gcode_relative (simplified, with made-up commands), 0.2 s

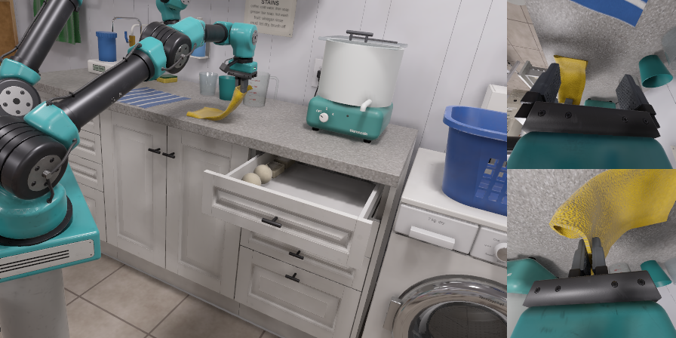R 750 182 1040, 8 8 -99, -52 85 3, 7. L 628 509 1122, 11 -21 -97, 86 51 -1, 92. Camera 11 -1024 1325, 52 76 -39, 84 -53 10

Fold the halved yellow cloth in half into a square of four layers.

T1 G91 G1 X-0.1 Y1.1 Z11.7 A-0.2 B-1.4 C-0.5 S4.7
T2 G91 G1 X0.1 Y-0.1 Z0.0
